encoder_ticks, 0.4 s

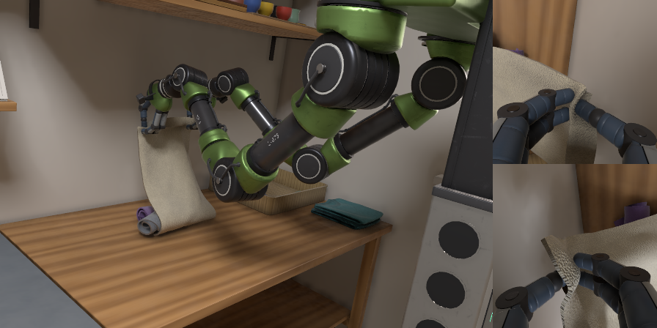R joints -14 41 89 -18 -63 -164, 798 -89 293, 48 -1 -88, -88 6 -48, 0, tips 0 -6 142, 12 7 144, -12 7 145. L joints -14 39 90 -16 -62 -165, 793 92 288, 48 0 -88, 88 4 48, 0, tips 0 8 142, 12 -9 145, -12 -10 145. Torso joints 588. Base. Camera -284 892 533, 62 -75 -23, -74 -66 13
1887,2511,3057,1846,1335,183,0,0,-6,142,12,7,144,-12,7,145,1893,2496,3073,1866,1338,165,0,0,8,142,12,-9,145,-12,-10,145,588,0,0,2048

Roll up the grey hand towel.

1891,2532,3028,1845,1357,186,0,0,11,132,12,-7,137,-12,-7,138,1895,2512,3051,1864,1359,169,0,0,-10,132,12,7,137,-12,6,137,588,0,0,2048
